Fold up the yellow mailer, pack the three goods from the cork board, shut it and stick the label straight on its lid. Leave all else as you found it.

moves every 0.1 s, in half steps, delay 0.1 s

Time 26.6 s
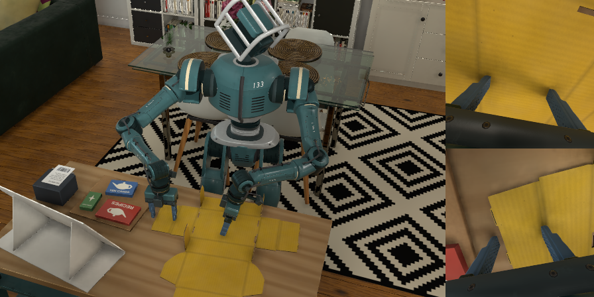C535 R450810582504600499598496481070e411757648 L505810573476597504480500402095e585760605

R517496496
R511484496
R510470498501500496500
R514462496500500494488
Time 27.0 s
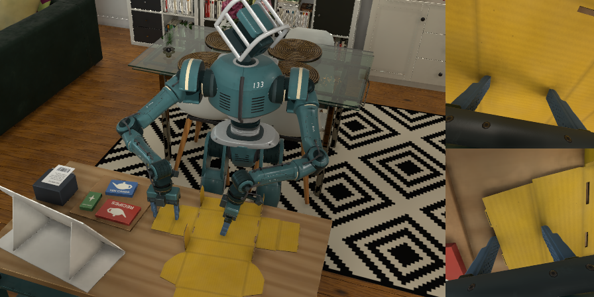C535 R451806581504600499598496481072e412756647 L505810573476597504480500402095e585760605

R517460496498500490500e493480496
R522458495498500487483e494484498
R526462494497500485500e497490497
R535466493497498482486e501496496
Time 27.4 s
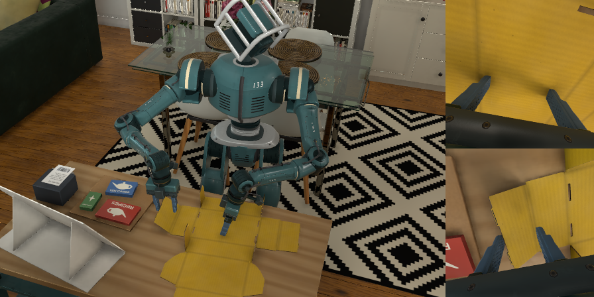C535 R454797581510599498597490480052e410753646 L505810573477597504480500402095e585760605

R536474491497498482500
R540484490497500485490
R544492488499500486500
R542502491498500487500
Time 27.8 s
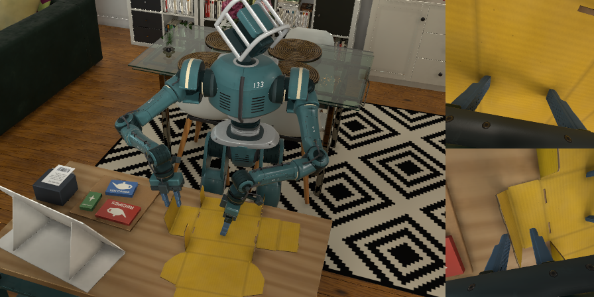C535 R461792580520598496596480481034e412753644 L505810573476597504480500402095e585760605

R515516495
R487532500500500497496
R468546504
R462558504501500498471
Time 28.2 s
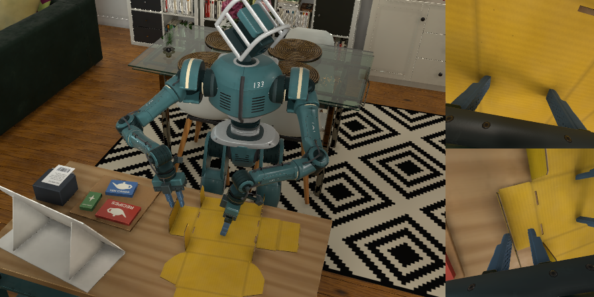C535 R460794580522597495595477481030e411754646 L505810573476597504480500402095e585760605

R475546502
hold
hold
hold
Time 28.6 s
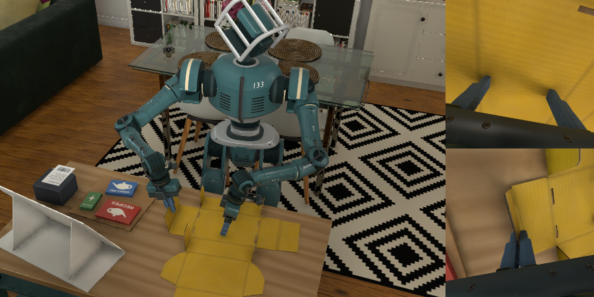C535 R457800580523597495595476481003e409756649 L505810573476597504480500402095e585760605

hold
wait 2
R505488497502500504500
R510472495502500510500
R518460494503500515500
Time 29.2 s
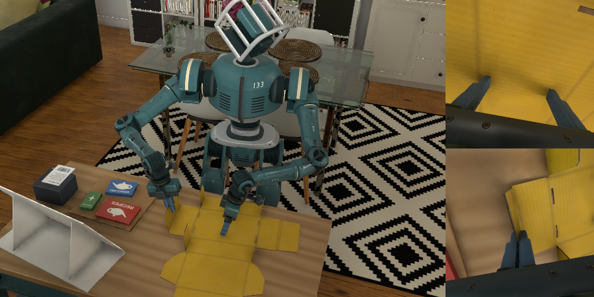C535 R458798580520598496596479481002e410754647 L505810573477597504480500402095e585760605

R525456492504500517500
R535454490504502517500
R544456488504502520500
R553464487504500520500e550468445
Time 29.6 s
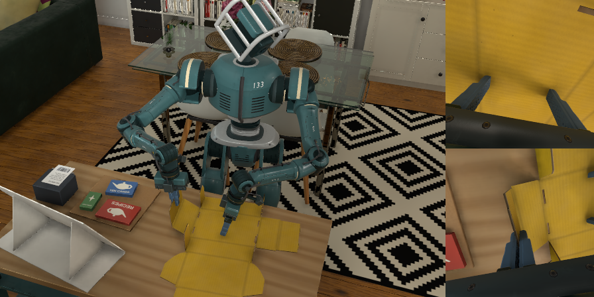C535 R463788579506600498598494481002e418749637 L505810573477597504480500402095e585760605

R557472486504500520500e546452450
R560482485504500517500e549446452
R557492486503500515500e553452456
R550500488503500515500e547456467
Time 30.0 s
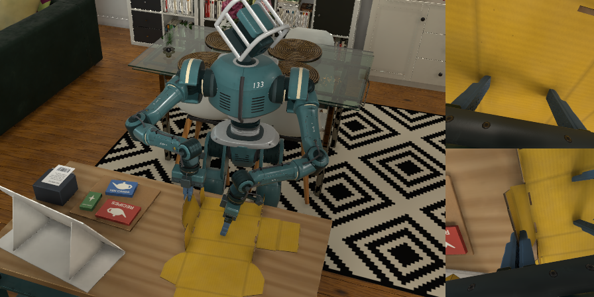C535 R475782577490599502598510481002e429738626 L505810573476597504480500402095e585760605

R539506488501500511500e541466474
R523506491500500506500e524484487
R507506495500502500520e504496498
hold
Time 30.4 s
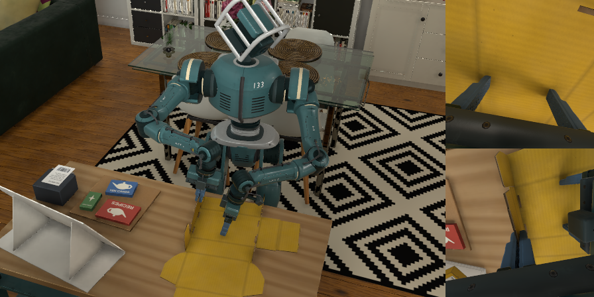C535 R482782576482598504596519481002e435734622 L505810573476597504480500402095e585760605

R498504496498500499500
hold
R497494497
R489460501e492460501
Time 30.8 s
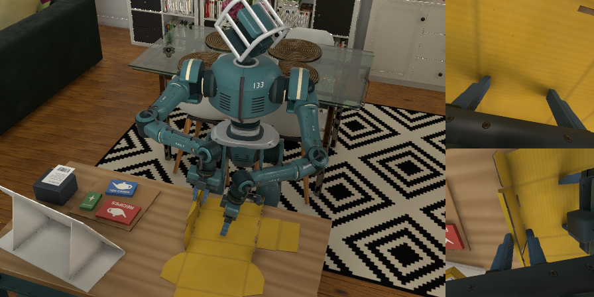C535 R482782576482598503597518481022e434734623 L505810573476597504480500402095e585760605

R482432508501500498495e478426507 Le500502503
R491458542501500496500e464448517
R506504579499500492490
R512528597498500490500
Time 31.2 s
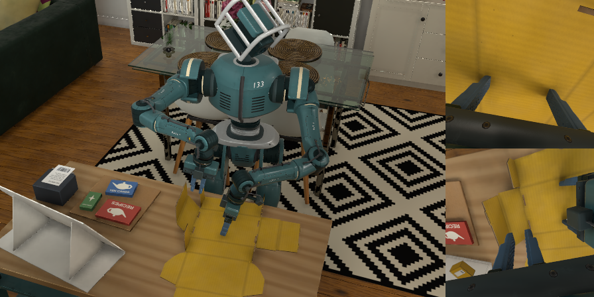C535 R480773582484599503597516481013e427725626 L505810573476597504480500402095e585760605

R515532602498500490497
R515534602501500490500
R513540598501500490500
R512560581501502490500
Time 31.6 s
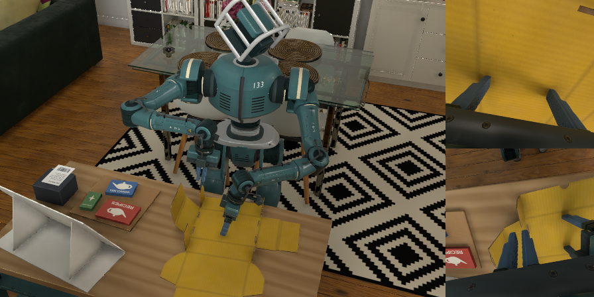C535 R483780605492600501598508481009e417731633 L505810573476597504480500402095e585760605

R510578559501502490491e478540523
R505584531499500492500
R502578507499498492500
R499548492
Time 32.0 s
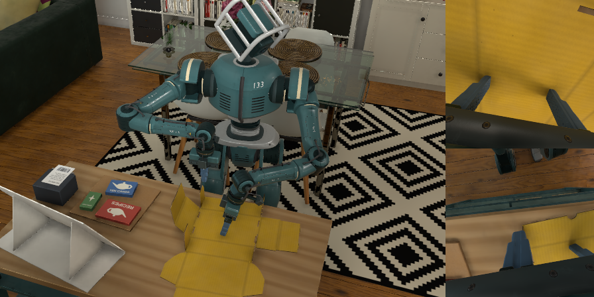C535 R485796616498600500598502480000e414740637 L505810573476597504480500402095e585760605

R496514483
R497494479
R497484476
R496478473
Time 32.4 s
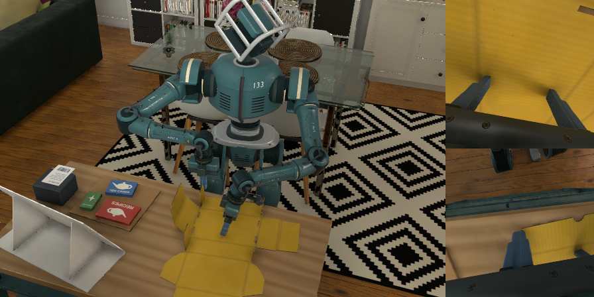C535 R485799613500600500598500481000e414740637 L505810573476597504480500402095e585760605

R495474466
R494474458 L500520500
R493478449
R491484445
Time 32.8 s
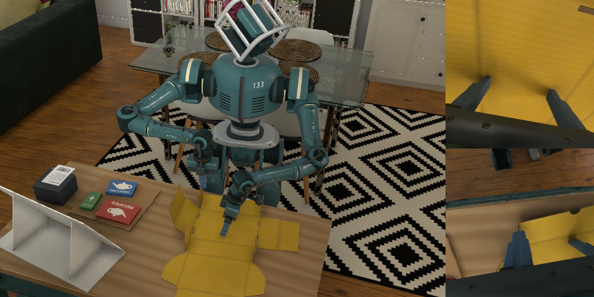C535 R484793607500600501598500481000e415737636 L505810573476597504481500402095e585760605

R490492441
R488502440
R488512440e512494489
R487524444
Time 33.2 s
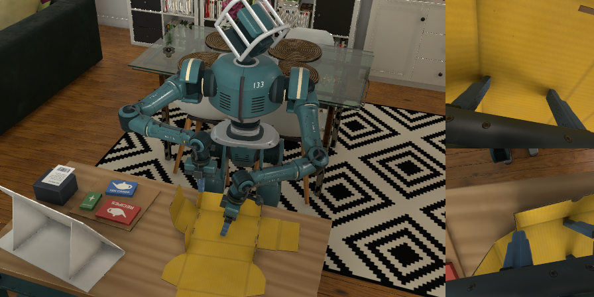C535 R482790595500600500598500481000e418735633 L505810573476597504481500402095e585760605

R488530453
R492528472
R497520495502500501500
R502506525
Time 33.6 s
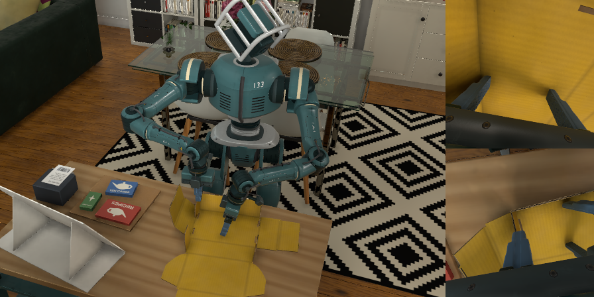C535 R481792587500600499598500481000e420735631 L505810573476597504481500402095e585760605

R507496548
R510500556
R510500550 L500514503
R507476532 L500486503
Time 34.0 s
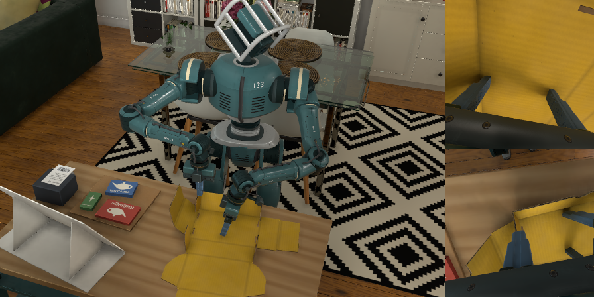C535 R482790596499600499598501481000e417735634 L505810573476597504481500402095e585760605

R506446505501496498516 L502450501501496498496
R525452474497472497500 L512408492503472497500
R547478451494446495529 L527394484507448495492
R556494437492434494500e547496467 L553408475509436492500
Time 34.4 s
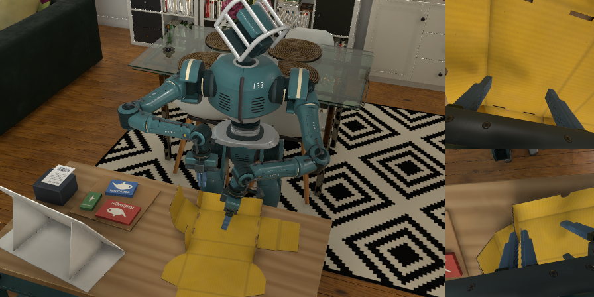C535 R486782595501600498600499495015e421732630 L507797572478597502495501400087e587754602

R560496433490432494527e549492468 L578428470511432491496
R559496434490432494500 L597460470509434492500
R556500437490432494525 L610486470509434492496
R552520445490432494500 L614498468509434492500
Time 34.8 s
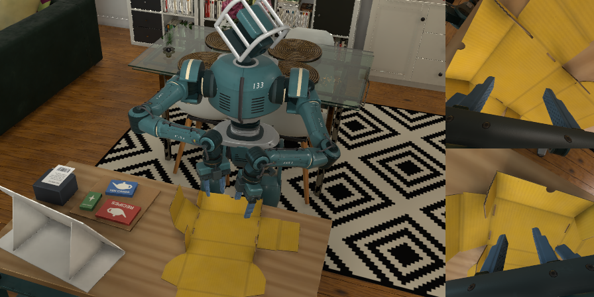C535 R499781580509599494589495545051e432731623 L525783565483599499545507411079e599750603

R545544454490432494523 L614504468509434492496
R528564471488432492500 L614520474511432491500e563498525
R512580489488434492523 L608540482509434489496e558504528
R503586497490434494500 L596560490508434491500
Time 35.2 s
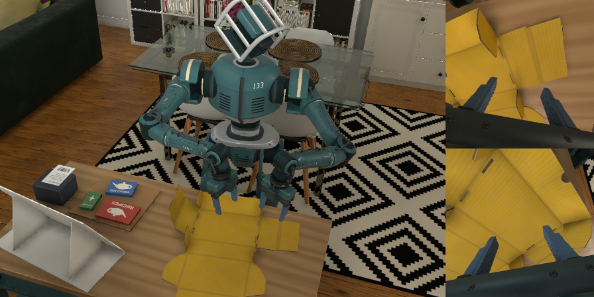C535 R507791572518598493555496584082e438739622 L550786559490599499583508445071e613750608

R500582500490436494500 L583572495508438494500
R500572503493458496500 L554552499507458495500
R500554503496482499500 L521522500503482497500
R500532500 L504506501
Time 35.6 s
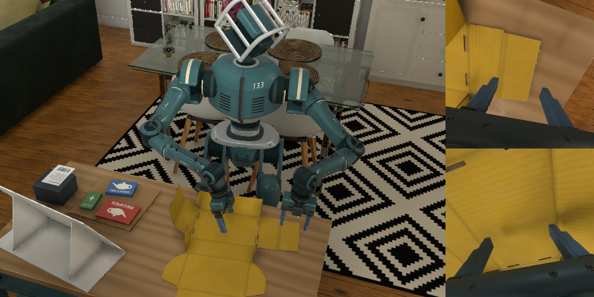C535 R508807572523597495520500598094e438747624 L565798558494600501598506480071e618753613

R500516500500500500500
R500516500
hold
hold
